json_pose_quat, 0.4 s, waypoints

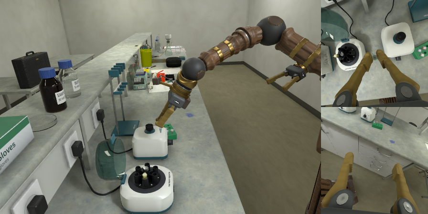R 375 -50 189, 46 74 -49, 85 -52 2, 100. L 506 586 190, 38 37 -85, 71 -70 1, 12. Camera 2 1026 533, 69 -61 -40, -68 -74 -5
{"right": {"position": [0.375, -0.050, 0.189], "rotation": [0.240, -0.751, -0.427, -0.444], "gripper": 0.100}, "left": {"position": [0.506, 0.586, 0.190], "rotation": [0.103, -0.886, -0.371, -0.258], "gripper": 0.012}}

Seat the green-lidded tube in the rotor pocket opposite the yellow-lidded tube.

{"right": {"rotation": [0.239, -0.751, -0.427, -0.444]}, "left": {"position": [0.457, 0.677, 0.187], "rotation": [0.106, -0.884, -0.377, -0.256], "gripper": 0.009}}
